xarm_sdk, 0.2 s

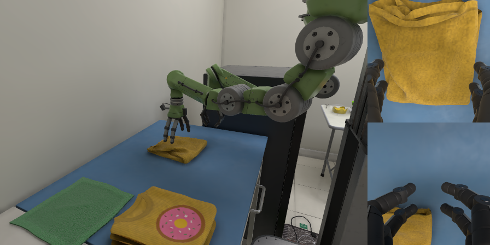R 499 -186 95, 1 0 -100, -100 0 -1, 37, tips 19 -26 146, 18 27 147, -18 26 147, -18 -26 147. L 613 -9 80, 0 0 -100, -10 -100 0, 126, tips 18 74 146, 18 -74 147, -18 -74 146, -18 74 147. Base. Camera 182 823 488, 40 -85 -35, -90 -43 -1
right.set_servo_cartesian([499.4, -186.0, 95.1, -179.5, 0.2, -90.0])
right.set_gripper_position(248)
right.move_thumb(18.6, -26.2, 146.4)
right.move_index(18.4, 26.6, 146.5)
right.move_middle(-18.4, 26.1, 146.7)
right.move_ring(-18.4, -26.1, 146.6)
left.set_servo_cartesian([613.4, -9.0, 80.4, 179.8, -0.2, -5.5])
left.set_gripper_position(850)
left.move_thumb(18.1, 74.3, 146.4)
left.move_index(18.4, -74.0, 146.6)
left.move_middle(-18.4, -74.1, 146.4)
left.move_ring(-18.4, 74.3, 146.7)
base.move(0.0, 0.0, 0.0)

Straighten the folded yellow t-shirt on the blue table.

right.set_servo_cartesian([500.2, -185.6, 94.8, -179.7, 0.2, -89.9])
right.move_thumb(18.6, -26.1, 146.4)
right.move_index(18.4, 26.4, 146.6)
right.move_middle(-18.4, 26.7, 146.7)
right.move_ring(-18.4, -26.7, 146.6)
left.set_servo_cartesian([614.4, -8.6, 80.2, 179.8, -0.2, -5.3])
left.move_thumb(18.1, 74.2, 146.5)
left.move_index(18.4, -73.9, 146.7)
left.move_middle(-18.4, -74.0, 146.5)
left.move_ring(-18.4, 74.2, 146.8)
base.move(0.0, 0.1, 0.0)
